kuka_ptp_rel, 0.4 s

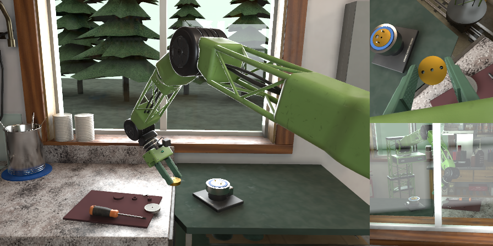R joints 1 70 63 -18 85 -20, 951 -90 108, -59 -29 -76, -45 89 1, 51. Torso joints 884. Base. Camera 69 490 581, 79 -56 -24, -57 -82 1

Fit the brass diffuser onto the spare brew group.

PTP_REL {A1 1.36, A2 -5.37, A3 14.20, A4 -17.34, A5 -16.09, A6 -11.94}
GRIP(40.2)
